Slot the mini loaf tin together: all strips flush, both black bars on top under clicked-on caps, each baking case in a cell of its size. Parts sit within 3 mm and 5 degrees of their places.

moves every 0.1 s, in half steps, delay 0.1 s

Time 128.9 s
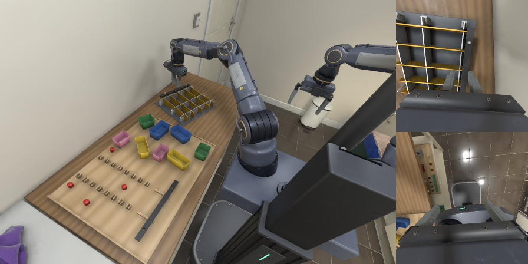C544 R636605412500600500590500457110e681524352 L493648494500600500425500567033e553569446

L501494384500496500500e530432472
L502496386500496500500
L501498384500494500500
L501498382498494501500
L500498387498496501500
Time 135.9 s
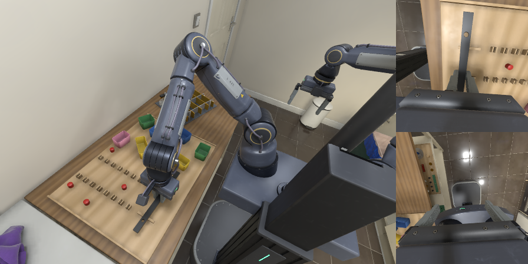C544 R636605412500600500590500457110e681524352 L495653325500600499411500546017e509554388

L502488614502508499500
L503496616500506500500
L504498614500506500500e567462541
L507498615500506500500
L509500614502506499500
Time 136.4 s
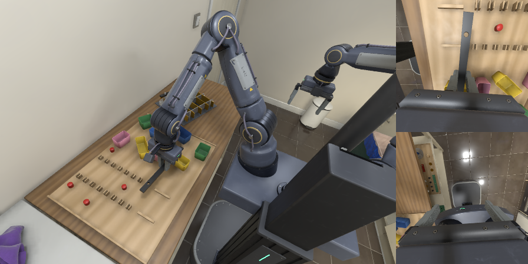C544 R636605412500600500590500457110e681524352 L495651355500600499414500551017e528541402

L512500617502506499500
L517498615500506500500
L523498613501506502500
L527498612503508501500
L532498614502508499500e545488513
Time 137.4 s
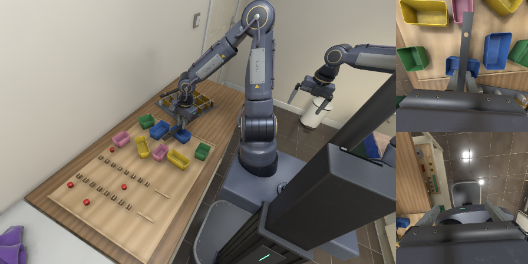C544 R636605412500600500590500457110e681524352 L509651414500600499421500561017e556531410

L562500598502506499500
L566502597500506500500
L569502592500506500500
L569500594502506499500
L567500588502506499500
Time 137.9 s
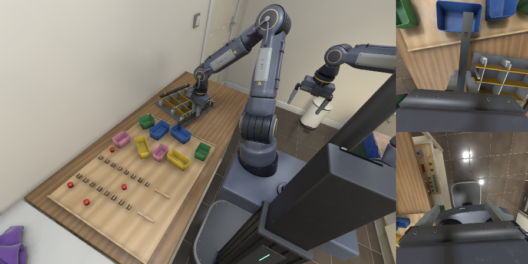C544 R636605412500600500590500457110e681524352 L526652440499600499424500565017e572534420

L568500584
L558500568500504500500
L540500549
L522500526502502499500
hold
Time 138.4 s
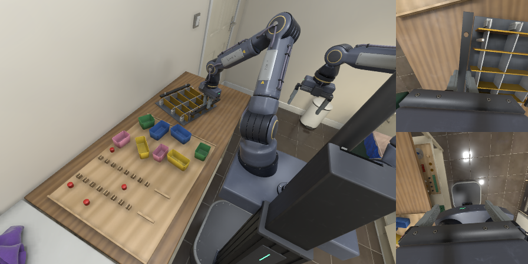C544 R636605412500600500590500457110e681524352 L540652459499600499427500568017e585539426

hold
hold
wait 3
L500496496
hold
hold
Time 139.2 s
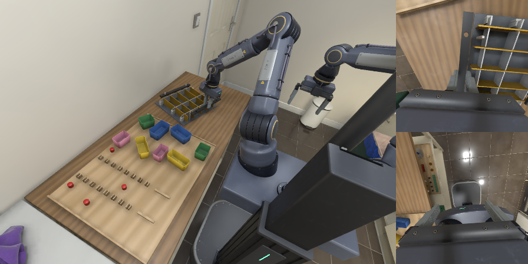C544 R636605412500600500590500457110e681524352 L540652459500600500427500568017e585539426

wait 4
L495500504
L487502511
L475506520
L469508526
L472506523
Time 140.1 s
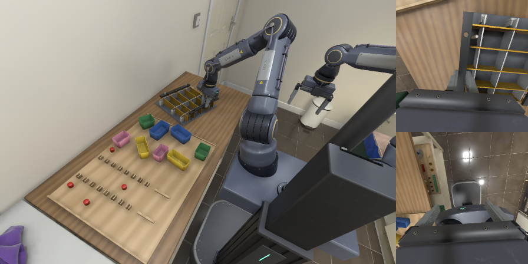C544 R636605412500600500590500457110e681524352 L536654463500600500427500568017e584541428

L481504518
L490506508
L497508499
L500506496
L500504496
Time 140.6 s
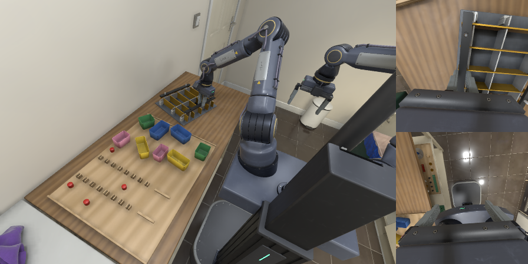C544 R636605412500600500590500457110e681524352 L533656466500600500427500568017e581545433

L502502499
L503502501
L503502501
L501502497
hold
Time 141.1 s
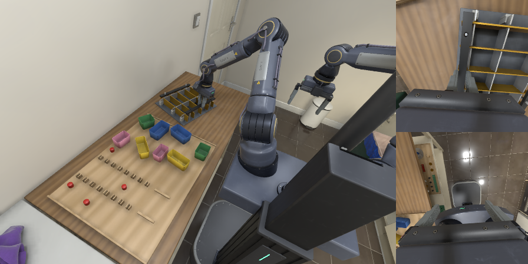C544 R636605412500600500590500457110e681524352 L533657466500600500427500568017e581545434

L501500497
L501498497
hold
L501498497
L501504497
L499510496
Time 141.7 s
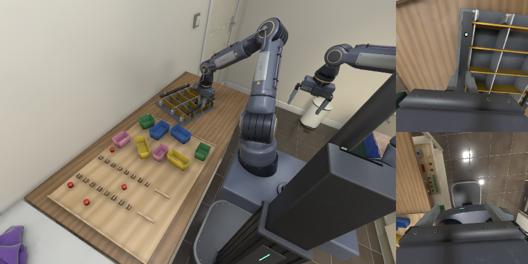C544 R636605412500600500590500457110e681524352 L533658466500600500427500568017e581545434

L499512496
L500512496
L501510497
L501508497
hold
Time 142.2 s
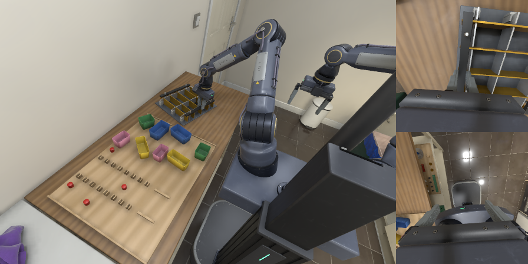C544 R636605412500600500590500457110e681524352 L533661466500600500427500568017e580547435

hold
L501502497500500500513
hold
hold
hold
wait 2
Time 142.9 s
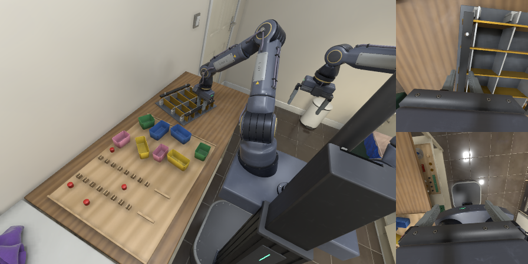C544 R636605412500600500590500457110e681524352 L533661466500600500427500568030e580547436

L499498498
L499488498
L499472496
L489450487
L473440474500502500504
L448456453
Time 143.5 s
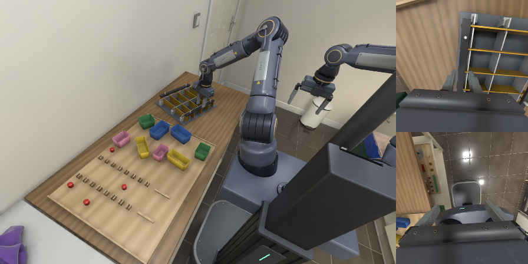C544 R636605412500600500590500457110e681524352 L531654464500600500427500568030e580544433

L429484435
L417496426500502500500e445494491
L417498426
L420498428
L417498426500502500500
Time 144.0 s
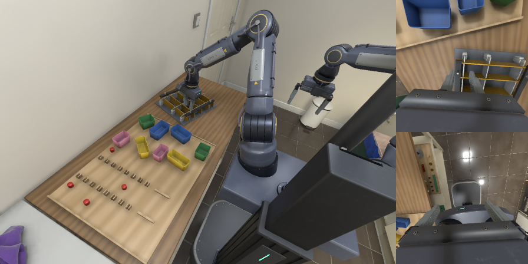C544 R636605412500600500590500457110e681524352 L512651448500600500428500570034e568540427

L417498426
L417498426
L417498426501502502500
L417498426
L417498426500502500500
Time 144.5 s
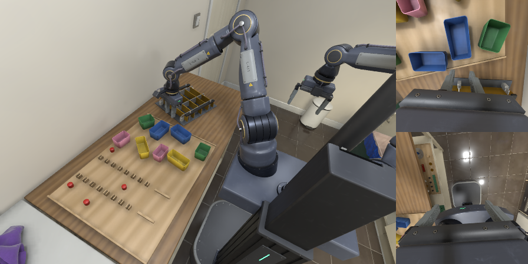C544 R636605412500600500590500457110e681524352 L490651429500600500429500571034e551542424

L417498426500502500500
L418498428
L417498426500502500500
L416498425
L417498426501502502500
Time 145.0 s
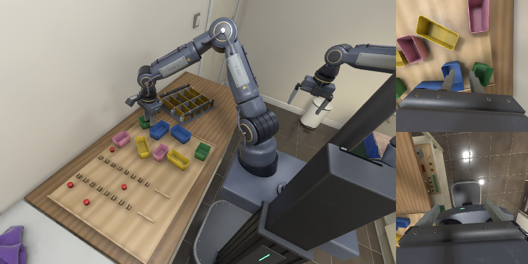C544 R636605412500600500590500457110e681524352 L468651410501600500431500572034e534549422

L417498426e432550483
L418498428500502500500
L417500426
L420500428501502502500
L423498431
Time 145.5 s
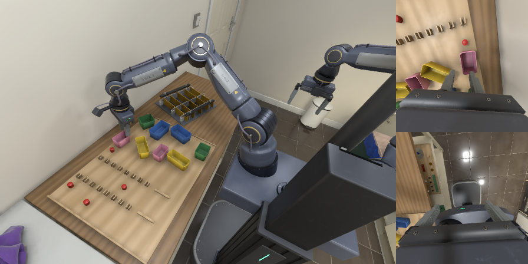C544 R636605412500600500590500457110e681524352 L446651391501600500432501573034e516562415

L429496437501502502500
L448498451
L468500471
L484498487
hold
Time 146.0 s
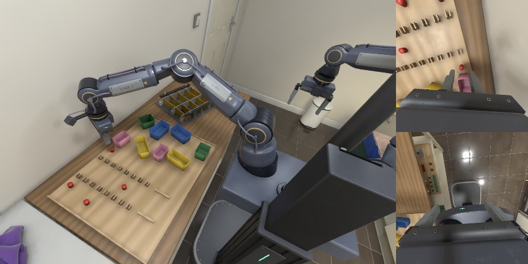C544 R636605412500600500590500457110e681524352 L431651379500600500433500574034e504573404

L502498499
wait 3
L502498499
L503498501
hold
hold
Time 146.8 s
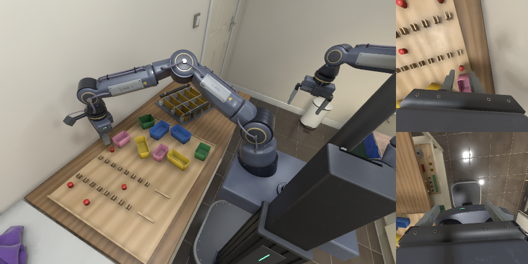C544 R636605412500600500590500457110e681524352 L431651379500600500433500574034e503573403

hold
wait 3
L507508502
L511520507
L514540510
L514556510
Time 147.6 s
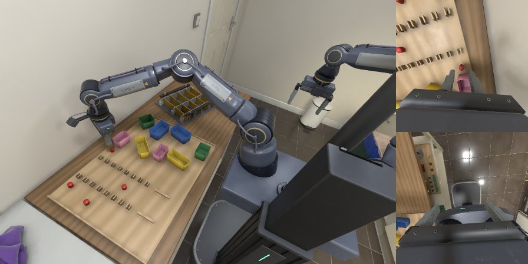C544 R636605412500600500590500457110e681524352 L433654380500600500433500574034e504573404

L511564507
L505558502
L502546499
L501530497
L501514497
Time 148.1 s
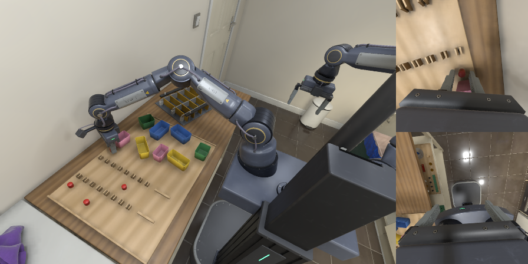C544 R636605412500600500590500457110e681524352 L434669381500600500433500574034e502579406

hold
hold
L502498499500500500466
hold
hold
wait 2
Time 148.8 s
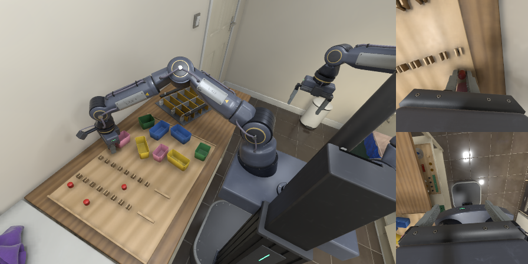C544 R636605412500600500590500457110e681524352 L434670381500600500433500574017e502580406

hold
L501496497
L501484497
L502466499e506488504
L502436499e512472504
L504412505500502500500e518458504
